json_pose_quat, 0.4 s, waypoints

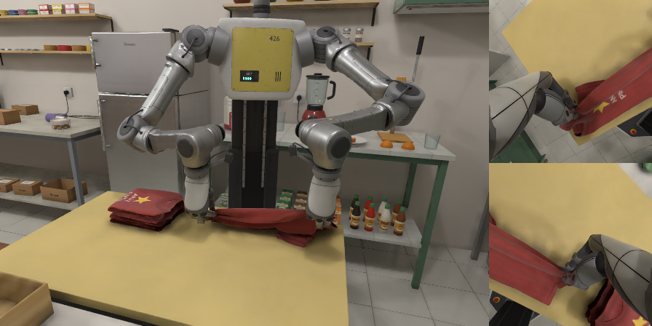R 450 -177 53, -65 23 -73, 69 -24 -69, 0, tips 16 39 135, 25 53 135, 6 55 135, -11 51 132. L 542 109 88, -67 24 -70, -66 24 71, 0, tips 17 -41 135, 26 -54 136, 5 -54 135, -11 -51 132. Base. Camera 1266 -140 472, -95 7 -31, 7 100 2
{"right": {"position": [0.450, -0.177, 0.053], "rotation": [0.302, -0.759, -0.536, 0.212], "gripper": 0.000, "thumb": [0.016, 0.039, 0.135], "index": [0.025, 0.053, 0.135], "middle": [0.006, 0.055, 0.135], "ring": [-0.011, 0.051, 0.132]}, "left": {"position": [0.542, 0.109, 0.088], "rotation": [0.221, 0.532, -0.754, -0.315], "gripper": 0.000, "thumb": [0.017, -0.041, 0.135], "index": [0.026, -0.054, 0.136], "middle": [0.005, -0.054, 0.135], "ring": [-0.011, -0.051, 0.132]}, "base": [0.000, 0.000, 0.000]}

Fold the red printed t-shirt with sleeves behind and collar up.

{"right": {"position": [0.459, -0.182, 0.044], "rotation": [0.309, -0.756, -0.535, 0.218], "thumb": [0.021, 0.074, 0.118], "index": [0.020, 0.034, 0.127], "middle": [0.006, 0.047, 0.130]}, "left": {"position": [0.558, 0.104, 0.071], "rotation": [0.220, 0.533, -0.755, -0.313], "thumb": [0.022, -0.077, 0.118], "index": [0.020, -0.035, 0.127], "middle": [0.005, -0.044, 0.130]}}
